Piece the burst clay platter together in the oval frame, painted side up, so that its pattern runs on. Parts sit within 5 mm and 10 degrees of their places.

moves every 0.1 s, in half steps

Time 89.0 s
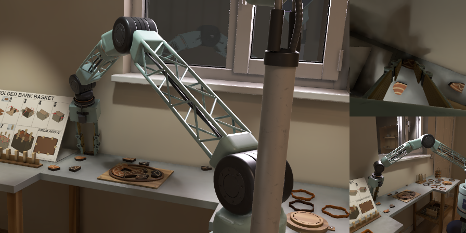C512 R405638712502595531600500493046e465506600

hold
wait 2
R500492500
R501480497500498500500
R508462485498488501500
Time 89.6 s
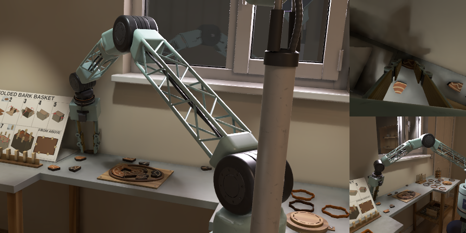C512 R405636712502595531600500494046e466505599

R518454469497474499500
R532462448496458500500
R540480431496448500500
R544496427496444500500
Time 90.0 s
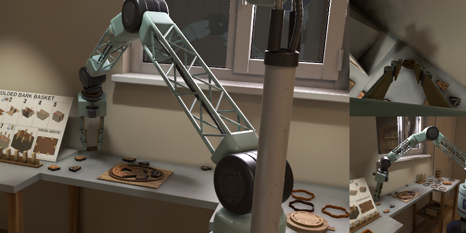C512 R411629700492595530597500526046e473490593

R543504430496444500500
R541514435495446498500
R537520439496452500500
R531520449497460499500
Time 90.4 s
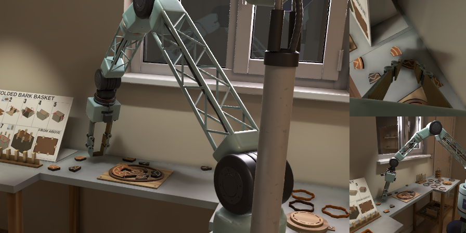C512 R419632687482595526581499558046e483478588

R521520465498472501500
R511512481497486499500
hold
R500500500
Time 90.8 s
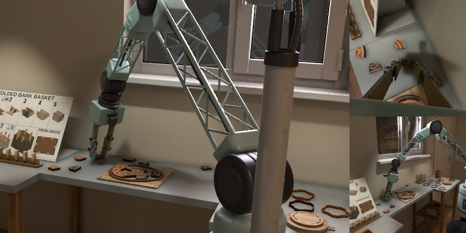C512 R421634684479595524575500566046e485476587

hold
hold
R500506500
R499512498
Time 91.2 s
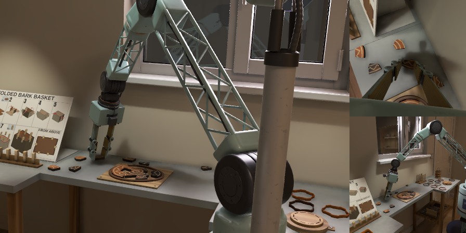C512 R421634684480595523575500566046e485477588

R499516498
R500516500
R500512500
R500510500
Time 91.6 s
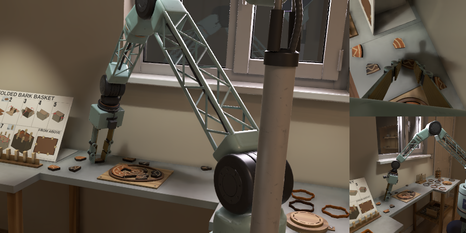C512 R421638684480595523575500566046e484478589

hold
R500502500500500500510
R500502500500500500506
hold
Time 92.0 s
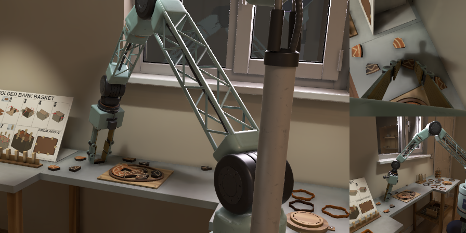C512 R421638684480595524575500566056e484479589

hold
R502498499
R500490500
R500482500499500498507
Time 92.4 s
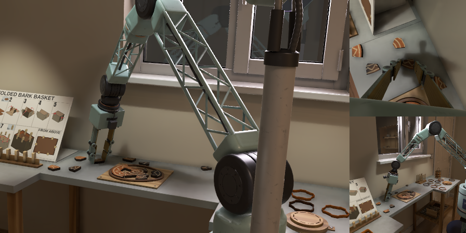C512 R421637684480595524575500566052e484478589

R500468500494500496500
R500460500488500490500
R499472503477500480500
R498494501469500473500
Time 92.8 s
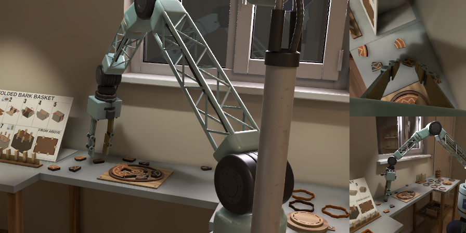C512 R421630683486598516575500566059e483479589

R499514503472500474500
R500518500480500481500
R500516500490500489500
hold
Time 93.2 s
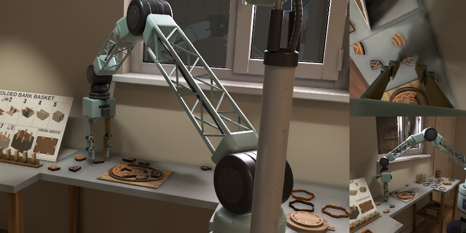C512 R421633684500600500575500566059e477491596

hold
hold
hold
hold
R497510499498498501500
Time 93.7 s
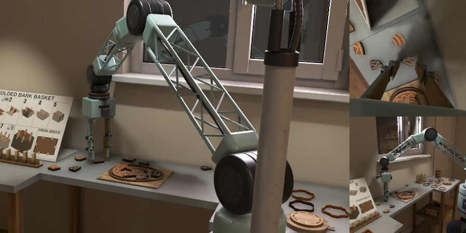C512 R421634684500600501575499566059e477492596

R497520499
R497524499
R499516498
R500508500
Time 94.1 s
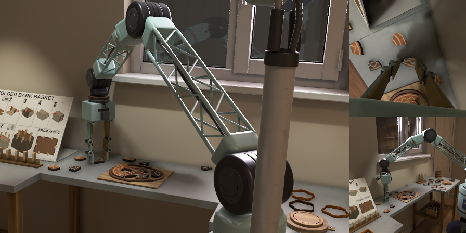C512 R421637683500600500575500566059e476494598

R500506500502500499483
hold
hold
hold
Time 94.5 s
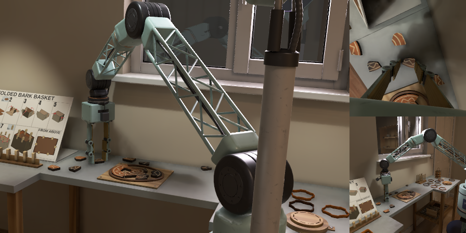C512 R421638684500600500575499566047e475494598

hold
hold
R501498502
R501490502
R502480499500498500500
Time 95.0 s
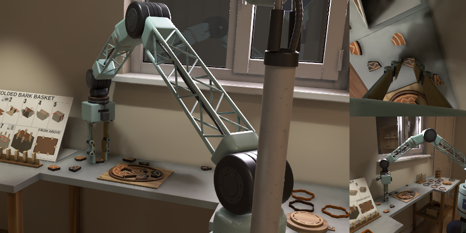C512 R421638684500600500575499566046e476494597

R511466495500486500500
R523460493500472500500
R542466486498450501500
R556478482498432501500
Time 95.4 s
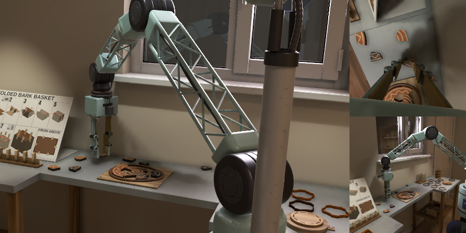C512 R425630682500600501560499580046e480487594

R564490480497424499500
R565492479499422498500
R565494479498420496500
R565494479499420498500
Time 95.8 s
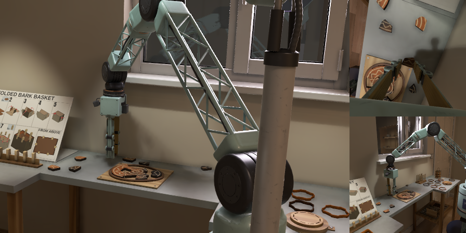C512 R439629678499600501508499600046e488479591

R565496479499420498500
R565500479499420498500
R565502479498420496500
R566504481498422496500
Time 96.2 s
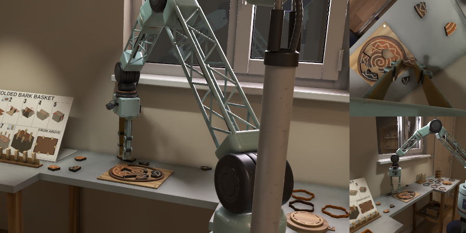C512 R450629674499600501459498591046e495472589

R565506477498422496500
R565508479499420498500
R565510479499420498500
R557510481499430498500
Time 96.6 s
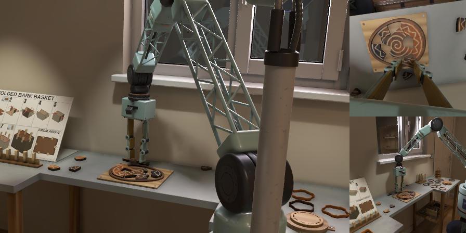C512 R466630669499600501412499548046e502468587

R542512486499448498500
R525508492498468496500
R512504496498486496500
R504500498499496498500
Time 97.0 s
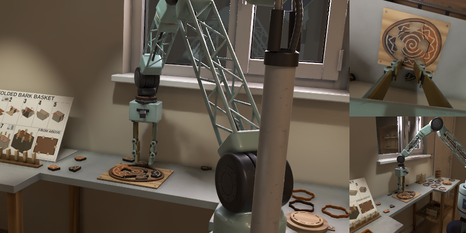C512 R472632667500600500403500523046e505467587

hold
hold
R499504503
R497508504500498500500
R497512504
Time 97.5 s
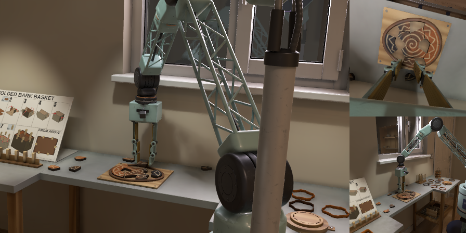C512 R472633667500600500403500522046e505467588

R498510501
R501506497
R502504495
R501506497500502500500
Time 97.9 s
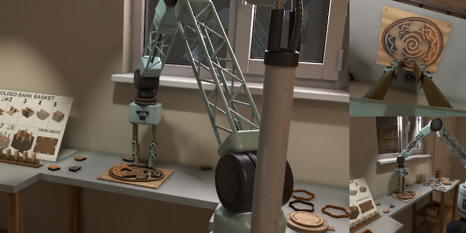C512 R472634667500600500402500522046e505468588

R500508500
R500508500
R500504500500500500510
R500502500500500500506
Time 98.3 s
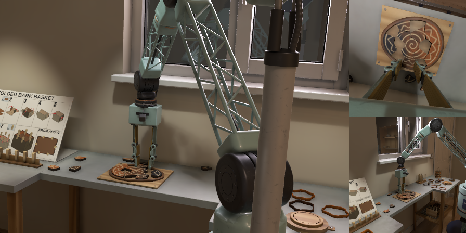C512 R472636667500600500403500523046e504469589

hold
hold
hold
R500492500
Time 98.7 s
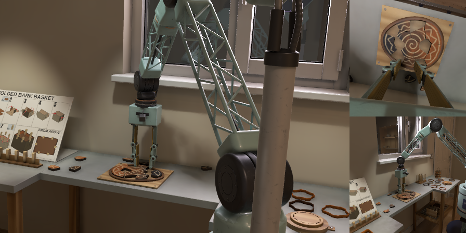C512 R472636667500600500403500523052e504469589

R499482503503498501508
R499466516507494501500
R498460537515488499500
R497474571528478497500
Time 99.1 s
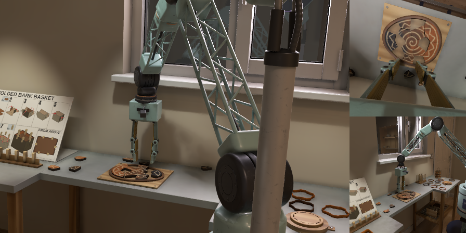C512 R472630670500600505402499519060e505466586

R494498592536472496500
R494522583533474495500
R495526558525482497500
R496516529
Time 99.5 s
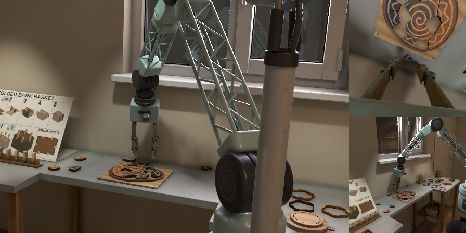C512 R471631685500597523400500503060e504468588

R498506510509498500500
R500500500
hold
R500502500
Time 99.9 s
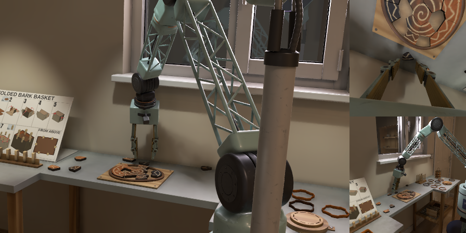C512 R471633687500596528400500501060e504467588

R500510500
R502520499
R502522499
R500518500
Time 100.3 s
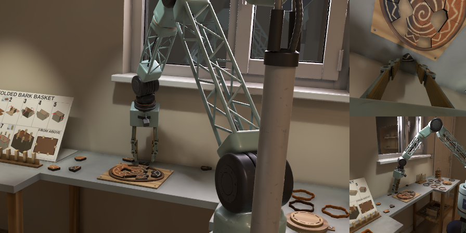C512 R471636687500596528400500501060e503469589

R498510501
R500506500500500500483
hold
hold
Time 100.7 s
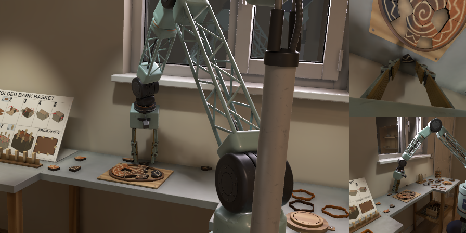C512 R471637687500596528400500501056e503470590

hold
hold
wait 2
R500492500
R499480498498502501500
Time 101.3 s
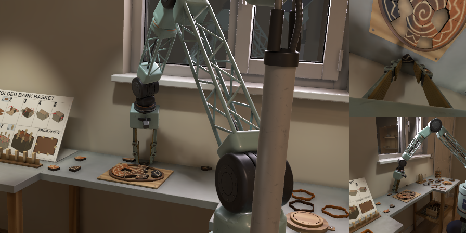C512 R471637687500596528400500501046e503469589

R502464490496512502500
R505456482494526505500
R508462467489550510500
R512472452487572513500
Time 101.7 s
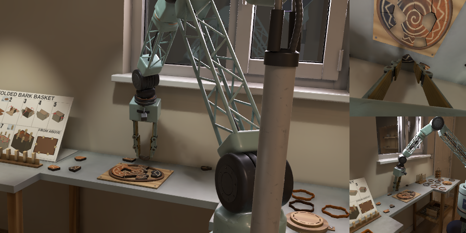C512 R472629683501597525402496520046e505465585

R515484444485584514500
R516484441484588512500
R514488442480588510500
R513492440481590507500
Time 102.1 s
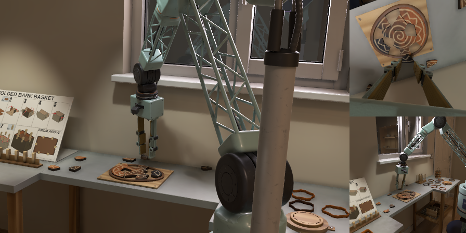C512 R475625671503599514432492573046e506461581

R514496442482590504500
R516496441483590502500
R516500443484588499500
R514502442485586496500
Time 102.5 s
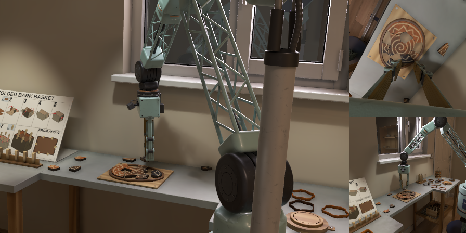C512 R478625659505600501491500600046e507460580

R512506443485586492500
R514508442486586489500
R515512444487586487500
R515514444488586486500
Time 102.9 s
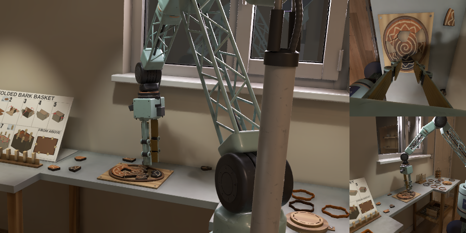C512 R480626649507599490543506590046e507460580

R513518445488584484500
R515520444488582481500
R513520454489568483500
R509516469494548487500
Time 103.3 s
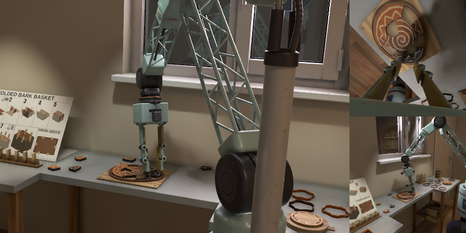C512 R483629638509597478587503549046e507462582

R504510485495524494500
hold
R500502500499502498500
hold
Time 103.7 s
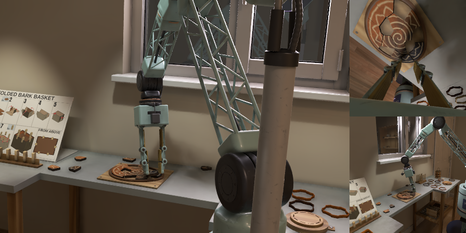C512 R483631635510596474594500535046e506463583

hold
R500504500501498502500
R499510498
R500512500
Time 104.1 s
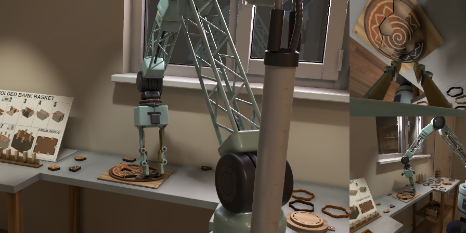C512 R483632634510596474594500535046e506463583

R500508500
R502506499
R502506499
hold
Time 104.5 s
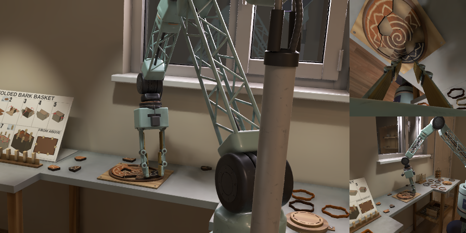C512 R484634634509596475594500535046e506464584

R500502500500500500510
R500500500500500500507
hold
hold
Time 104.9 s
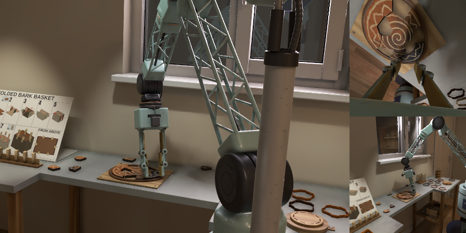C512 R484634634509596474594500535053e506464584

hold
R500492500
R501482502500500500460
R512466510505504497460
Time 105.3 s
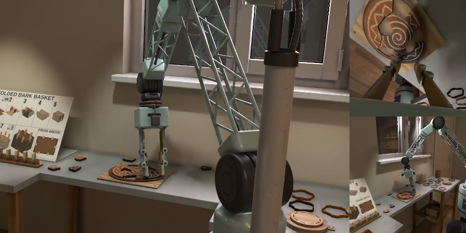C512 R484632635509596474594500535044e506463584

R529458522512508496464
R553460541522518496500
R574472559529524495500
R587482568535530494500
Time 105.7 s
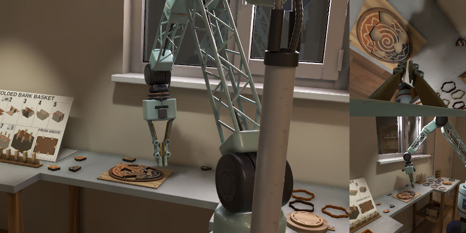C512 R491626640510598484596495526007e514456577

R589488572538530495500
R591496571541530498500
R590504574539530498500
R589514572539530498500
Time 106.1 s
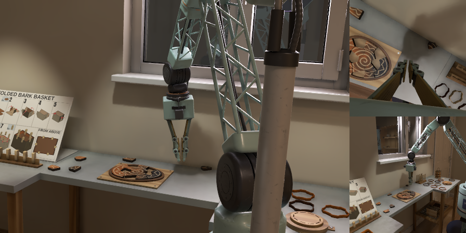C512 R512624657510599509599490500007e524451574

R584520570538528501500
R566518552532522502500
R550516538525516501500
R537516531520514499500
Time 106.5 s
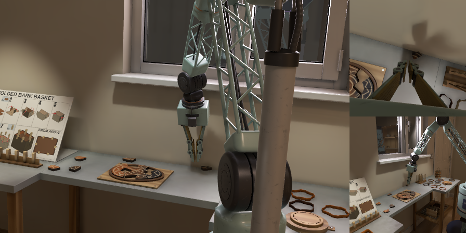C512 R527628668511595528598494481007e531452576

R535516530518512500500
R532516529516510501500
R529516523514510502500
R526518521512508501500
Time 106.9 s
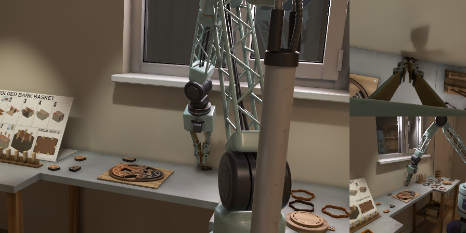C512 R534631674512592537596498473007e533454580

R520514517510506502500
R510508511
R504502504
hold
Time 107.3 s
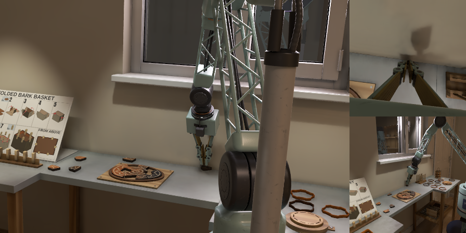C512 R536633676512591540596500471007e535455582

hold
hold
hold
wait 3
R500508500500502500500
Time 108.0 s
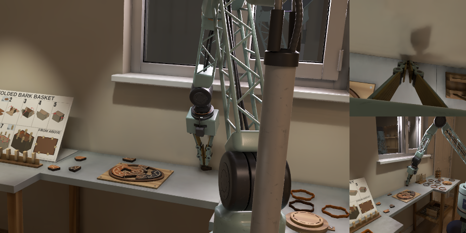C512 R536633676512591540596500471007e534455582

R500516500
R498520501
R500514500
R500508500
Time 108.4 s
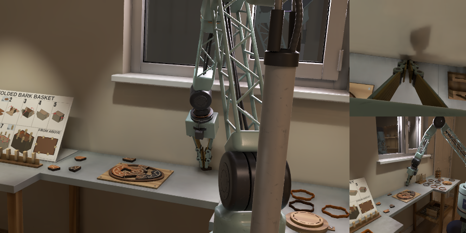C512 R536636676513591540595500470007e534457584

R500506500
R496506496
R490506489
R478506478
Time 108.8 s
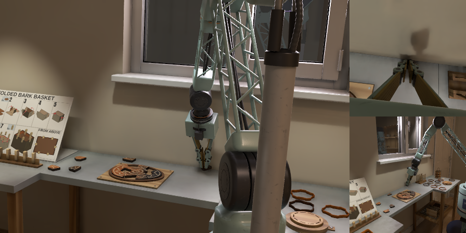C512 R536636675513591540595500470007e533457584

R468506471
R461504461
R458504456
R454502451
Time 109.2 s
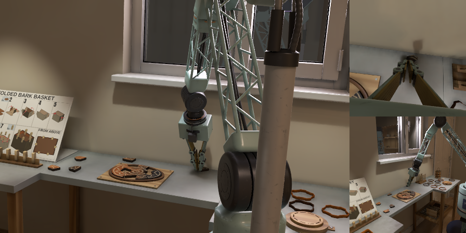C512 R528637668513590541595500470007e528456581

R456500451
R456502452
R456502452
R461502457
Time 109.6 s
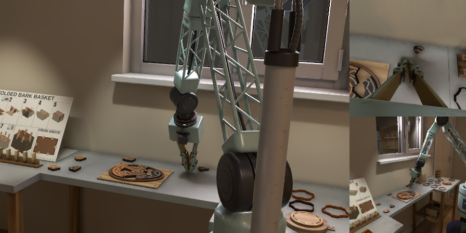C512 R519637658513590541595500470007e521453576

R468502462
R476504474
R484502481
R493494490
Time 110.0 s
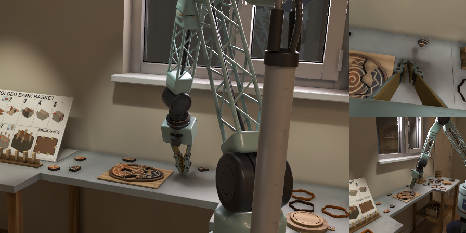C512 R513637652513590541595500470007e517452573

R498486496498500501540
R503480501496496500540
R504478503493492499540
R504478503490490498540
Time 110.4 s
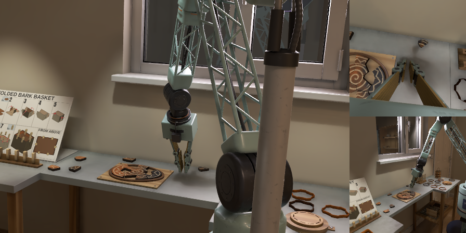C512 R513634652513591539596499471012e519450570

R501480502490490498538
R501486502490488498500
R502492499490486498500
R502496504488486499500
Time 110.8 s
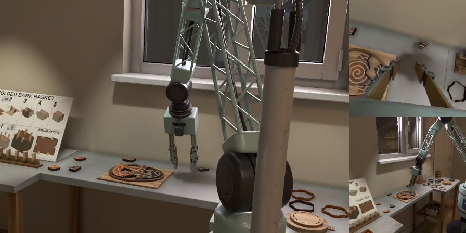C512 R514630652511594533598496480056e522448569

R502498504488486499500
R504498503488486499500
R503498501488486499500
R501498502488486499500
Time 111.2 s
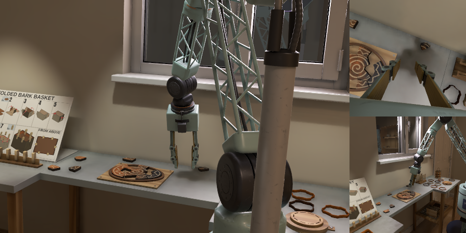C512 R514629653508596526599494491056e524449570

R501498502488486499500
R502500504487484500500
R504504503483478502500
R504510504481474503500
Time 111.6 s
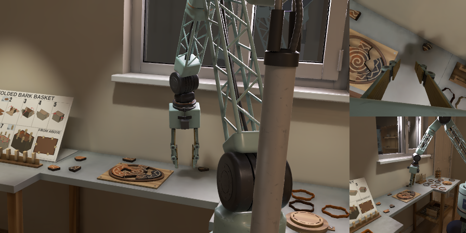C512 R514629653506598518600493503056e526450572

R504512504479472503500
R504510504479474503500
R503514505482474504500
R502518504485476505500
